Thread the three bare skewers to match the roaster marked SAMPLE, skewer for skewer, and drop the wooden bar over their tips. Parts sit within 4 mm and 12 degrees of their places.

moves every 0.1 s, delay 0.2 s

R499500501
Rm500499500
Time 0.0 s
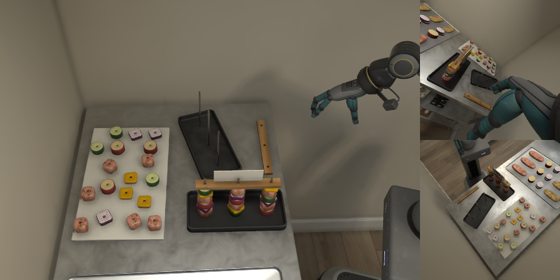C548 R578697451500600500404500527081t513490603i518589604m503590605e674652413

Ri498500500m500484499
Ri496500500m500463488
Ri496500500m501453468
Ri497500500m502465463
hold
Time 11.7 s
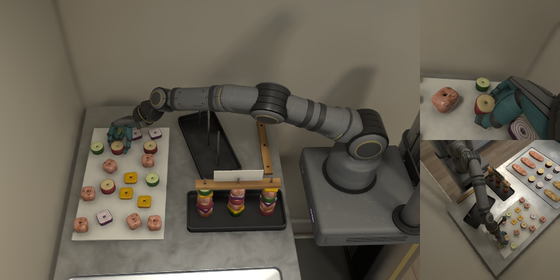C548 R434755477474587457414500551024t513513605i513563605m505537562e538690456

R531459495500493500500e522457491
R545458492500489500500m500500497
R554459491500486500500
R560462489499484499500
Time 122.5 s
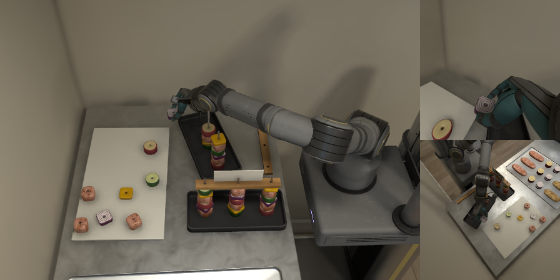C548 R479728487450586499498500600020t513516604i513560605m505537554e562674413

R552468487500515500500
R544483490500511499500
R533497493
R520504496500503499500
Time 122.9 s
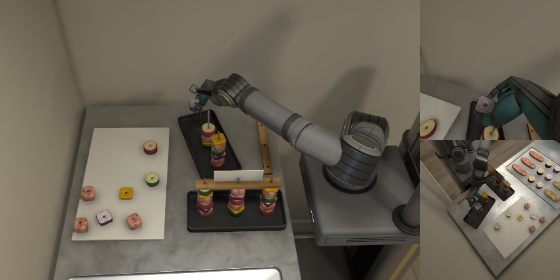C548 R495716483450586508515500599020t513516604i514560605m505538553e574678402

Rt501511498i501490498
Rt501509498i500491498
Rt501505499i500496499
Rt500505499m500500501
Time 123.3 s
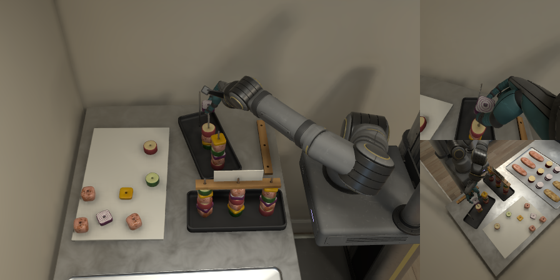C548 R502716482451586510519500598020t513516604i514560605m505538553e580680398

hold
hold
R500501501
R500503501
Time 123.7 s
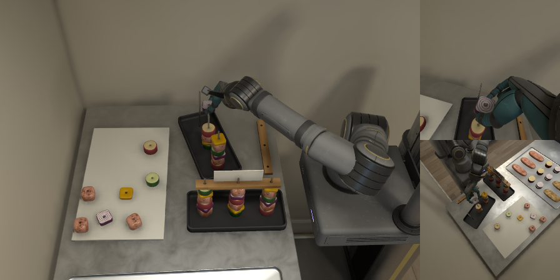C548 R502717482451587510519500598021t513516604i513561605m505538554e580680398

R500505501
R500506502
R500506502
R500506501
R500506501
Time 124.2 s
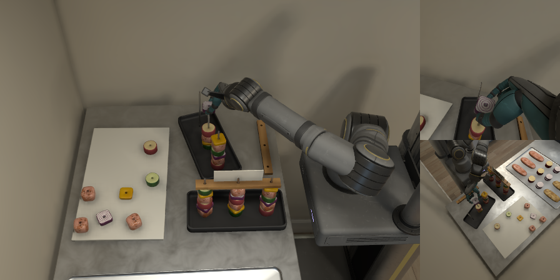C548 R502718482451587510519500598021t513516604i513561605m505538554e580680398

R500506500
R500505501
hold
R500502501
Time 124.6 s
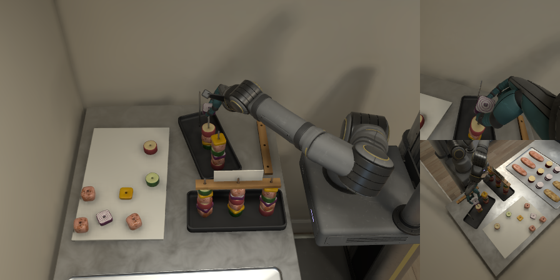C548 R502720482451587510519500598021t513516604i513561605m505538554e580680398

hold
hold
hold
hold
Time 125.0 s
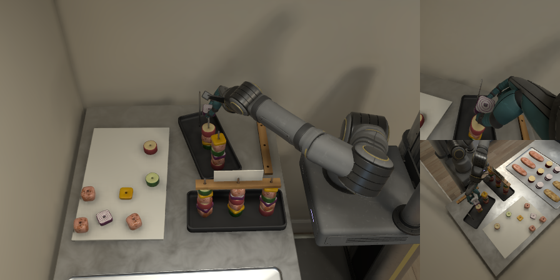C548 R502721482451587510519500598021t513516604i513561605m505538554e580681397

hold
R500500502
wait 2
R500509502
R500519501
R500532501
R500538501t500507499i500494499m500499501
R500536501t500509499i500493499
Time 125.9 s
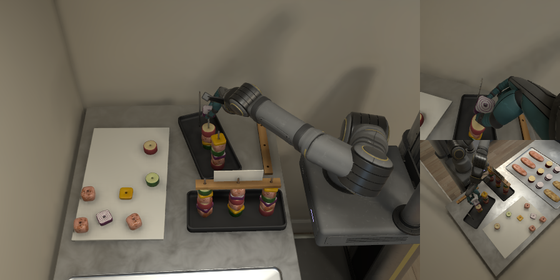C548 R502723482451587510519500598021t513516604i513561605m505538554e579681397

R500529501t501510499i501491499m500500499
R500518501t501512498i501490498
Rt500510498i501491498
Rt499505499i500496499
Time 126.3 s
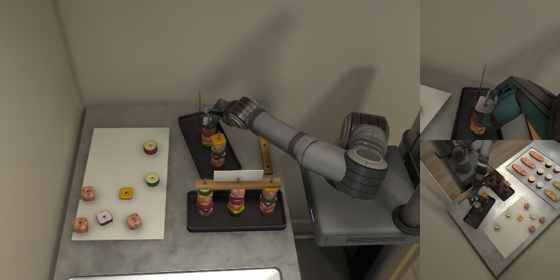C548 R502734482451587510519500598020t514516604i513560605m505537554e578683397

Rm500500501
hold
Rt500506499
Rt500503500i500498500
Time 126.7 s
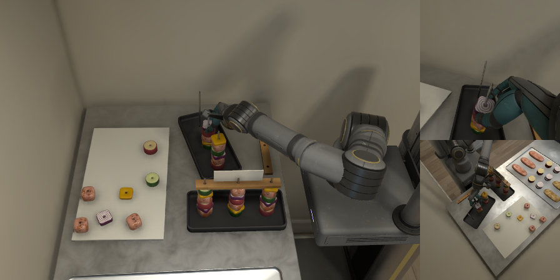C548 R502736482451587510519500598021t513515604i513560605m505538553e577683397

R500501501t501500500i501500500m500500499
Rt500499500i500501500
Rt500498500i500502500
Rt500498500i500502500
Rt500497500i500503500
R500493501t500492500i500509500m500499504
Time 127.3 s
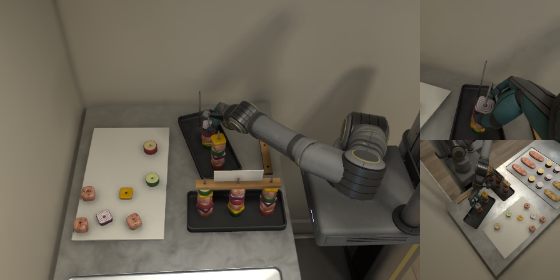C548 R502736482451587510519500598024t514513604i513562605m505538553e577683397

R500481501500499500500t499491500i500511500m500499506
R497465500500496501500m500499506
R492450500499491502500m500500505
R481445498499486503500i500502500m500500504
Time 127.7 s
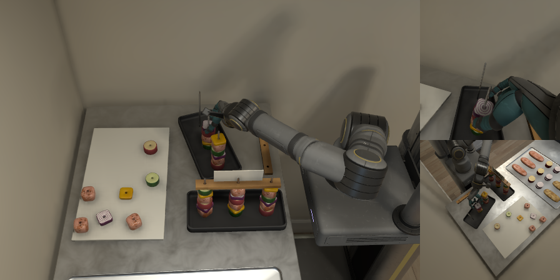C548 R502733482451587509519500598036t513506605i513572605m505536557e578683397

R467447495499482503500
R453462491498480504500
R442480487498478504500
R437499483498476505500
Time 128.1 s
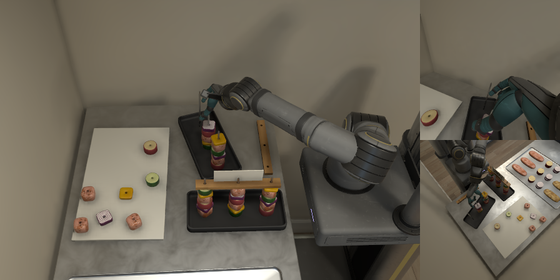C548 R496717480448585501504501600040t513503604i513575605m505536562e580675401

R436512481498475506500
R438520478498475506500
R440524477498475506500
R442527474498475506500
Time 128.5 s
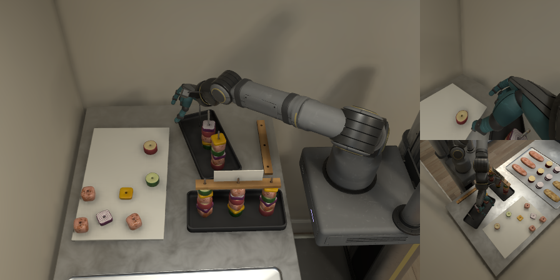C548 R477717475446583486479503598040t513503604i513575605m505536562e575666412

R444528472497475506500
R445528469497475506500e468500552
R446528466497475507500e465507552
R447529463497475507500
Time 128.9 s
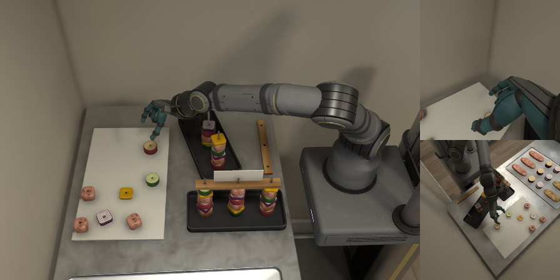C548 R458725466448580470453503588040t513503604i513575605m505536562e565662426

R447529461497476506500
R449530460497478505500
R451530459497480505500
R457529462497484504500
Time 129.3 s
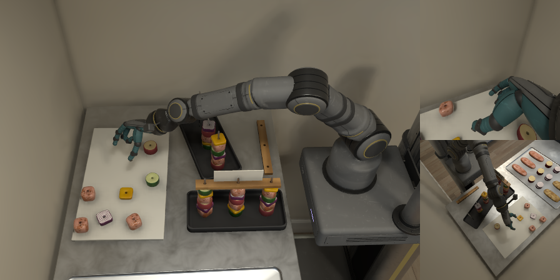C548 R442734454454576455431501573040t513503604i513575605m505536562e554666440

R465526468498489503500
R476520476
R486513485
R494507492
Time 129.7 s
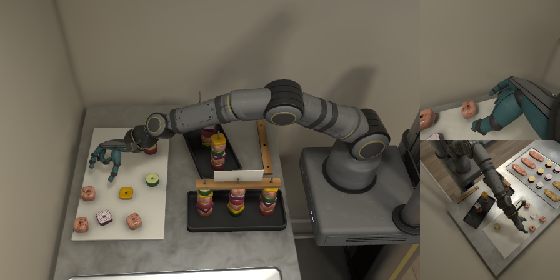C548 R429742443459574446420500560040t513503604i513575605m505536562e543679445

hold
hold
hold
hold
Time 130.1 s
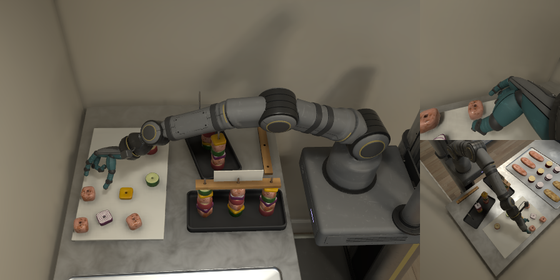C548 R426745440460573445419500559040t513503604i513575605m505536562e540684444

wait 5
R495503496t500501500i500499500
R489507491
R485514488
R484519487
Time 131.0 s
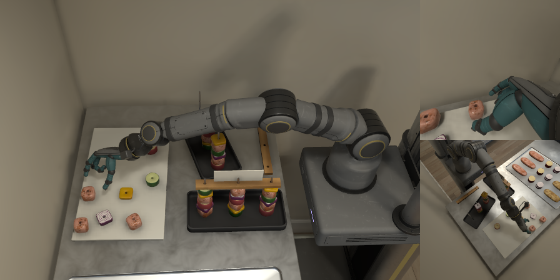C548 R426745439460573445419500559039t513504604i513574605m505536562e540685444

R489521491
R493519495
R497512498
hold
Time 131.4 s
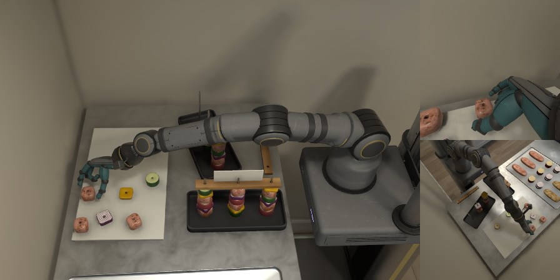C548 R421751435460573445419500559039t513504604i513574605m505536562e537694442

R500502500
hold
hold
Rt500505500i500495500
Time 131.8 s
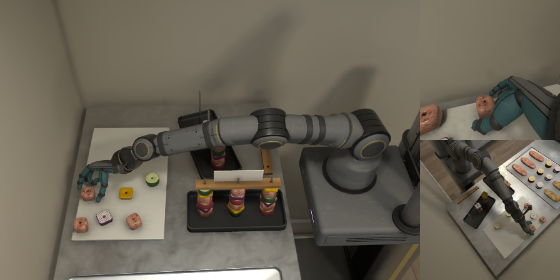C548 R421754435460573445419500559039t513504604i513574605m505536562e536697442

R500501501
Ri500495500
Rt500504500i500495500
Rt500504500i500495500
Rt500504500i500495500
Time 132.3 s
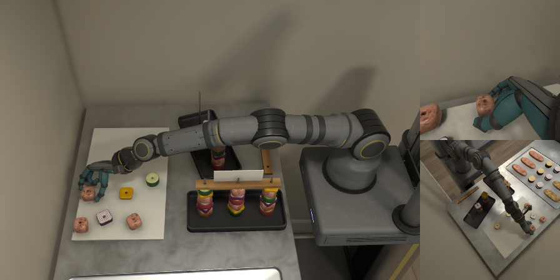C548 R421754435460573445419500559031t513509604i513569605m505536562e536697442

Rt500504500i500495500
Rt500504500i500495500
Rt500504500i500495500
R501497500t500502500i500498500
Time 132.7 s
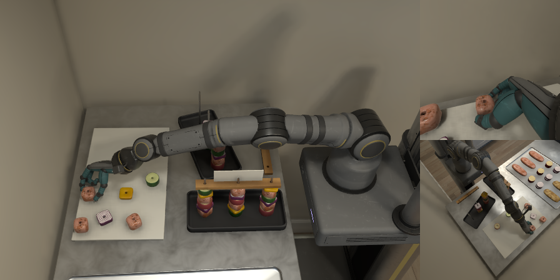C548 R421754435460573445419500559024t513513604i513563605m505536562e536697442

R501486501t500507499i501493499m500500499
R504472502t501513498i502488497m500500497
R515459510t501513498i502487497
R528452518t501515498i501486497m500500497
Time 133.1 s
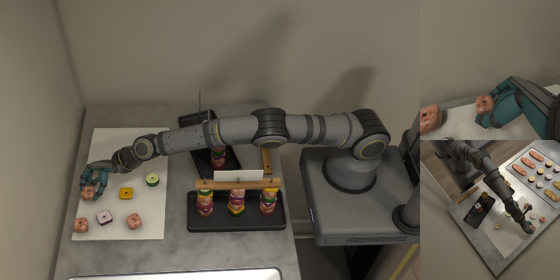C548 R421752435460573445419500559022t513514604i513561605m505536562e537696442

R542453526t501515497m500500497e532432516
R552458530499499500500e540432523
R559463533499498499500t501514497m500500497e545437528
R562467534500497499500e548445528
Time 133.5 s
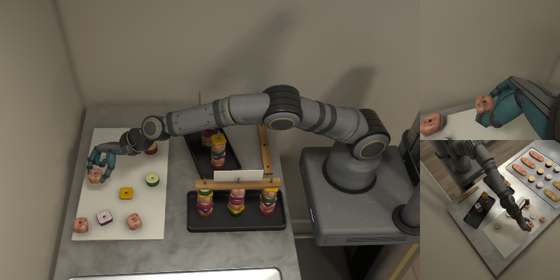C548 R429738441459573445420499559020t513516605i513560605m505536558e542681443

R563471535
R564473536500497499500m500500498
R564476537500496499500
R565477538
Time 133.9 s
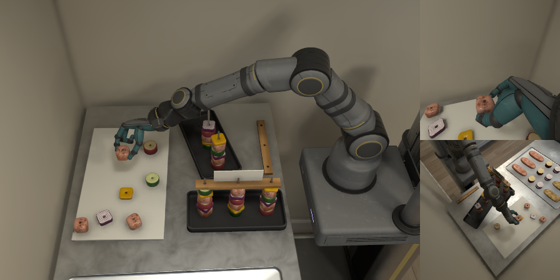C548 R448728451460573444419500558020t513516604i513560605m505536555e557663452

R565479538500496500500m500501499
R565480538
R565482539500497499500
R565484539500497499500
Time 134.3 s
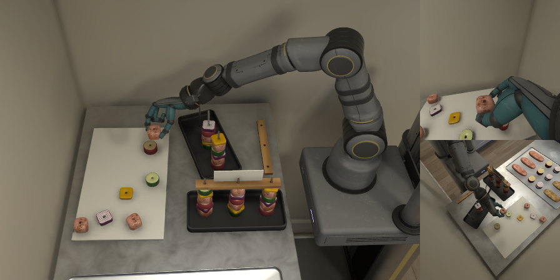C548 R468720463462573443417499555020t513516604i513560605m505537553e573652456

R564487538
R562490536500497499500
R553496531
R542501525
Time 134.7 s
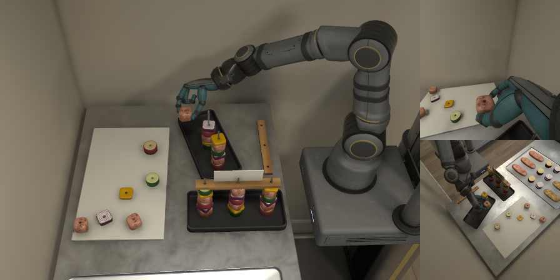C548 R488715475463573442415499553020t513516604i513560605m505537553e588648456

R526504516
R513503509
hold
hold
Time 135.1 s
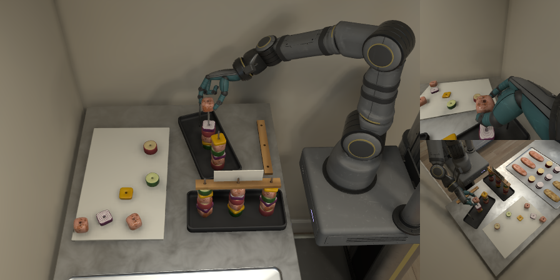C548 R501715482464573442415500552020t513516604i513560605m505537553e596647455

hold
hold
Rt500513498
hold
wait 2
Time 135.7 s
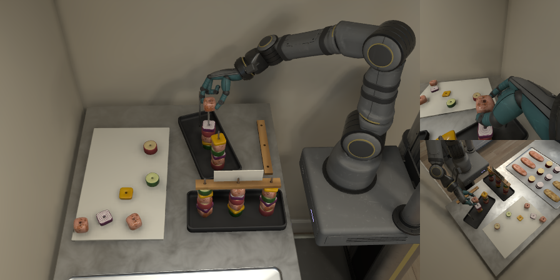C548 R502715483465573442414500552020t513516604i513560605m505537553e597647455

hold
R499500501
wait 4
R498502501
R498504501
R498506501
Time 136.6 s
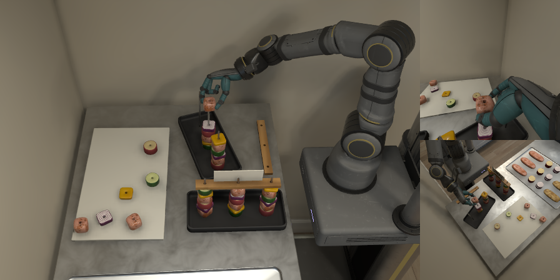C548 R502715483465573442414500552020t513516605i513560605m505537553e596647456

R499506501
R499506500
R499506500
R499505500
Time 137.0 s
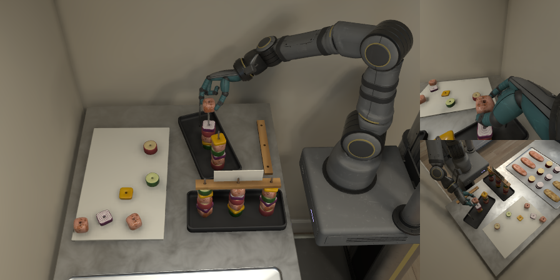C548 R501717483465573442414500552020t513516605i513560605m505537553e595647456

R499505500
hold
hold
hold
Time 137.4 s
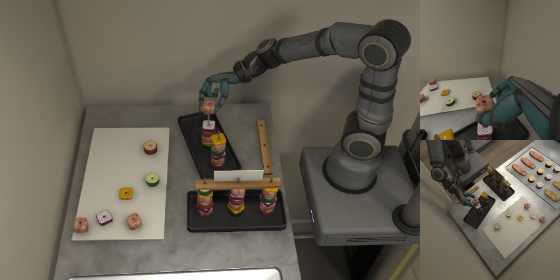C548 R501718483465573442414500552021t513516605i513560605m505537553e594647456

hold
R500508501
R500517501
R500526501
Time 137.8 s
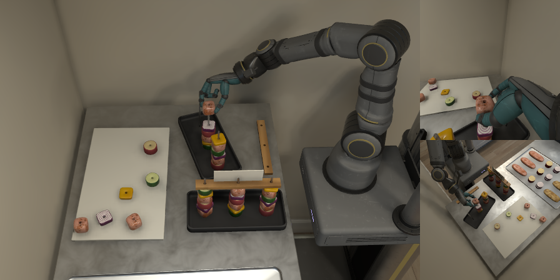C548 R501719483465573442414500552021t513515605i513560605m505537553e594647456

R500531500
R500528500
R500523500
R500514501
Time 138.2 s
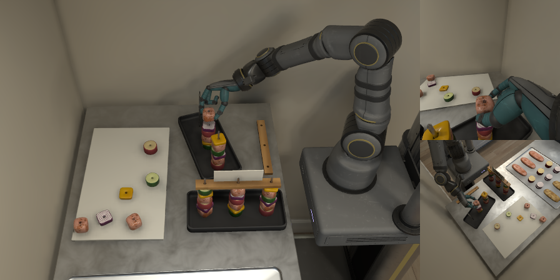C548 R501727483465573442414500552021t513515605i513560605m505537553e590648458

hold
hold
hold
hold
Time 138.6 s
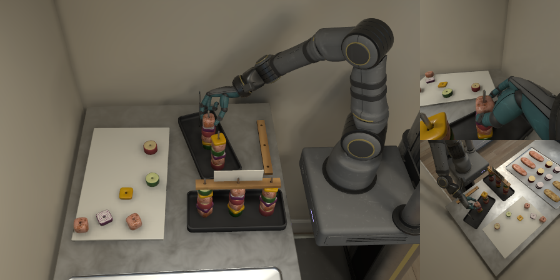C548 R501731483465573442414500552021t513515605i513560605m505537553e586649459

R499501500t500507499i501493499
Rt499500500i500499500
R499501500t500499500i500501500
Rt500499500i500501500
Rt500498500i500502500
R500498500t500498500i500502500
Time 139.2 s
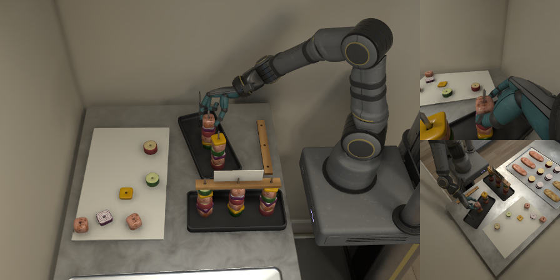C548 R501732483465573442414500552023t512514605i512561606m505537553e586649460

R500488500t500493500i500509500m500499503
R497476499t500493500i500510500m500500505
R484470491501503499500t500495500i500507500m500500505
R468471481502507498500m500500505
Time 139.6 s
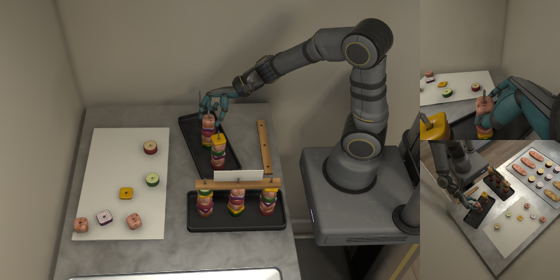C548 R501731483465573442414500552028t512511605i512565606m505537554e587648459

R453481471504511496500m500500504
R445492466505514495500m500500503
R445501466506515495500m500500502
R449507467506514495500
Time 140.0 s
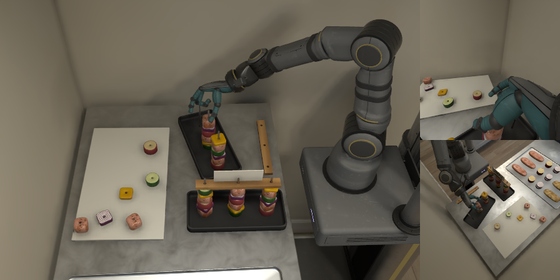C548 R494723479464575445417501556036t512506605i512572606m505537560e590648457

R452510469505514496500
R452513470505514496500
R451516470506514496500
R451521469507514496500
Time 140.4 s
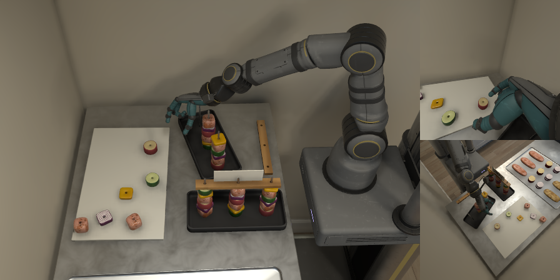C548 R478725469461581455427503568036t512506605i512572606m505537562e582649454

R452526470507513497500
R461529475506511498500
R473531482
R485524490
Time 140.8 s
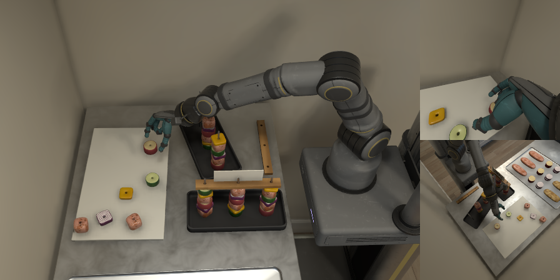C548 R463731460460585466438502578036t512506605i512572606m505537562e567657438

R493515496501502500500
hold
hold
hold
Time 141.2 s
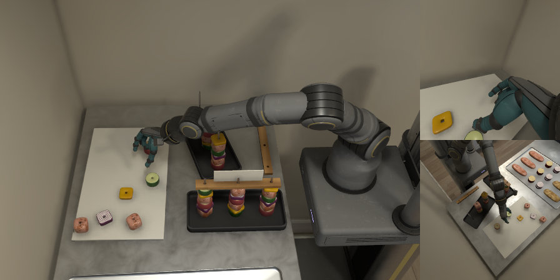C548 R455739455459586471443500582036t512506605i512572606m505537562e559666428

hold
B500502500
B499512500
B499527500
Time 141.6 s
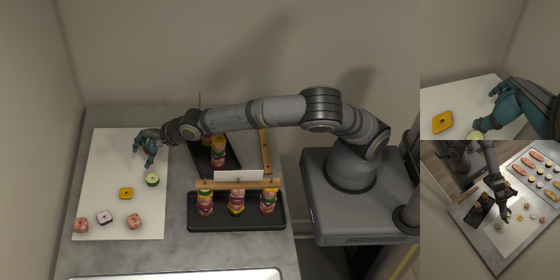C548 R455740455459586471443500582036t512506605i512572606m505537562e559667427

R501499498 B498542500
B497553499
B497558499
B497558500
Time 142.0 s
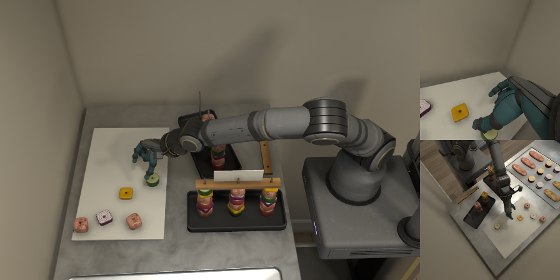C548 R456740443459586471443500582036t512506605i512572606m505537562e560667418

B498552500
B498542500
B499528500
hold
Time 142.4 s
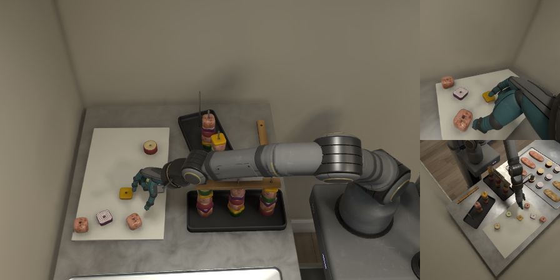C548 R458740420459587472443500582036t512506605i512572606m505537562e562666395

hold
hold
hold
hold
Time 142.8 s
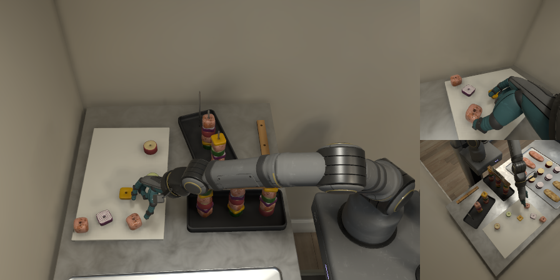C548 R459740416459586471443500582036t512506605i512572606m505537562e562666388

hold
hold
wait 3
R494507498t500503500i500496500
R489515496
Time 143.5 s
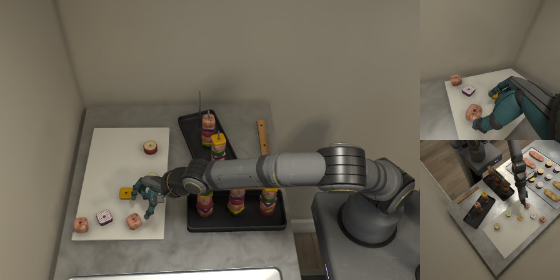C548 R459740415459587471443500582036t512506605i512572606m505537562e562666388

R486526495
R487532495500499500500t500503500
R491532497i500496500
R495526498t500500499i500500499
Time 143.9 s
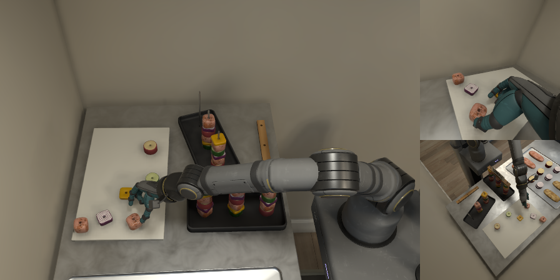C548 R456745414459587471443500582032t512508605i512568606m505537562e559669387

R498517500t500502500i500498500
Rt500501500i500502500
hold
hold
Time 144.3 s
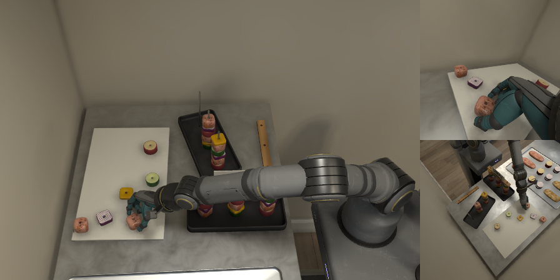C548 R454753413459587471443500582029t513510605i512567605m505537562e555674388

hold
R500501501t500503500i500497500
Rt500505500i500495500
Rt500505500i500495500
Rt500505500i500494500
R500500500t500505500i500494500
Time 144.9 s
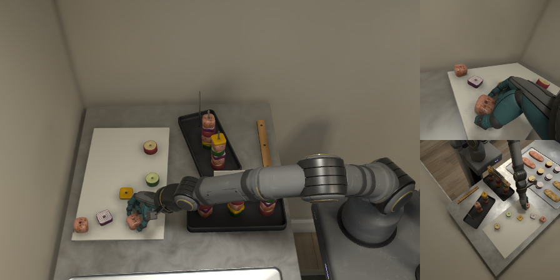C548 R454754413459587471443500582026t513513605i512565605m505537562e555674388

Rt500505500i500494500
Rt500503499i501496499
R500498501t500508498i501491498m500500498
R500488501t501513497i502487497m500500497
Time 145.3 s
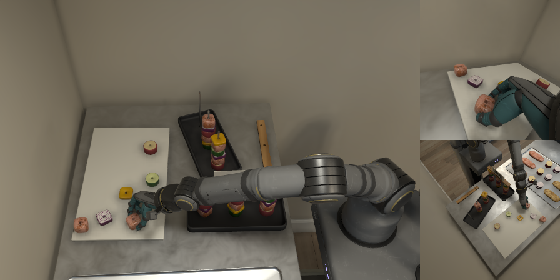C548 R454754413459587471443500582020t513517605i512561606m505537562e555674388

R502476505t501514497
R508466516t501514497i502486497m500500497
R515463532t501514497
R521463545m500500497
